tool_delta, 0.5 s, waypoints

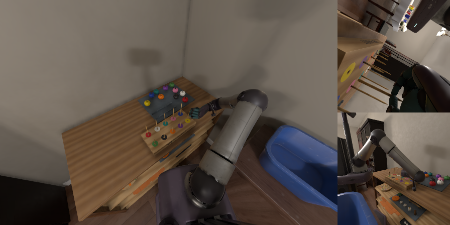R 140 614 513, -93 18 33, -33 -2 -94, 0, tips 18 38 106, 19 53 108, 7 45 64, -11 42 57, -22 41 52. Base. Head -8 50. Camera 759, 0 77 64, 100 0 0

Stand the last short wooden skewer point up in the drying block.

R506500500501501502500t500504499i501496498m500500500r500500500l500500500 B500500500
